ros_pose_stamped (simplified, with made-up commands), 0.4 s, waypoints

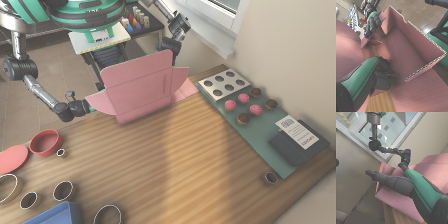R 364 -48 870, 4 73 -68, 2 68 73, 95, tips 100 41 88, 26 144 95, 4 156 99, -18 150 91, -40 124 83. L 436 124 879, 15 21 -97, -3 98 21, 27, tips 18 -40 124, 21 -53 127, 13 -111 125, -11 -45 119, -27 -48 109. Base. Camera 864 -82 1397, -51 29 -81, 50 87 0
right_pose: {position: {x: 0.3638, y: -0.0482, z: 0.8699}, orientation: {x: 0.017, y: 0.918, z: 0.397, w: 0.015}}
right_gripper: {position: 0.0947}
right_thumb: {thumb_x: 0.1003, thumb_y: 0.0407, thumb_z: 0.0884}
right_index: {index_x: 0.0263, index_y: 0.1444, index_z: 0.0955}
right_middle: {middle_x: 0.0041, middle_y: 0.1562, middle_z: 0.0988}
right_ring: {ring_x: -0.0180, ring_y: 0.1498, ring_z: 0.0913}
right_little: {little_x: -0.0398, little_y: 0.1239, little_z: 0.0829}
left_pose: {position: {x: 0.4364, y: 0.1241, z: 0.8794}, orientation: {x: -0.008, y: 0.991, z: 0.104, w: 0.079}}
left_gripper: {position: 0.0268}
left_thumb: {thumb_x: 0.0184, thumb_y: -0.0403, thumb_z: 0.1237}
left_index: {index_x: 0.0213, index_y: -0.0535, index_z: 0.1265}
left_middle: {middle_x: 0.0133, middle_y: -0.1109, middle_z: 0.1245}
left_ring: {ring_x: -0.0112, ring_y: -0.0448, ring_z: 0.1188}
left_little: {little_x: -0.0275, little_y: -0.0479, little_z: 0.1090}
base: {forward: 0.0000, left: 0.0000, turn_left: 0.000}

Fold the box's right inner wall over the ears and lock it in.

right_pose: {position: {x: 0.3646, y: -0.0470, z: 0.8648}, orientation: {x: 0.020, y: 0.919, z: 0.395, w: 0.009}}
right_gripper: {position: 0.0461}
right_thumb: {thumb_x: 0.0587, thumb_y: 0.0882, thumb_z: 0.0813}
right_index: {index_x: 0.0275, index_y: 0.1407, index_z: 0.1001}
right_middle: {middle_x: 0.0045, middle_y: 0.1558, middle_z: 0.0992}
right_ring: {ring_x: -0.0179, ring_y: 0.1484, ring_z: 0.0929}
right_little: {little_x: -0.0394, little_y: 0.1190, little_z: 0.0905}
left_pose: {position: {x: 0.4354, y: 0.1274, z: 0.8702}, orientation: {x: -0.002, y: 0.990, z: 0.123, w: 0.071}}
left_gripper: {position: 0.0120}
left_thumb: {thumb_x: 0.0195, thumb_y: -0.0747, thumb_z: 0.1045}
left_index: {index_x: 0.0180, index_y: -0.0252, index_z: 0.1120}
left_middle: {middle_x: 0.0146, middle_y: -0.0999, middle_z: 0.1273}
left_ring: {ring_x: -0.0111, ring_y: -0.0443, ring_z: 0.1185}
left_little: {little_x: -0.0275, little_y: -0.0478, little_z: 0.1089}
base: {forward: 0.0000, left: -0.0001, turn_left: 0.000}
